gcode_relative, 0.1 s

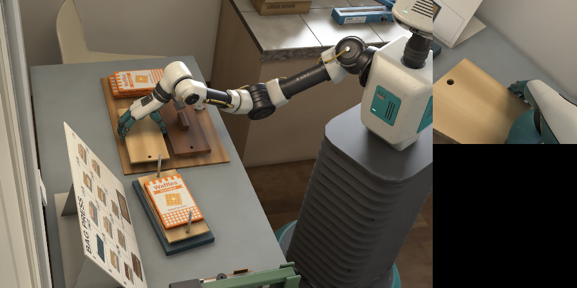R 612 -480 42, -2 1 -100, 91 -41 -2, 96, tips 15 -16 121, 21 113 121, 4 112 122, -13 111 120, -27 102 104. Base. Camera 1440 605 1251, -55 -51 -67, -75 65 12

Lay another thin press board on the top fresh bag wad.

G91 G1 X0.4 Y0.1 Z9.5
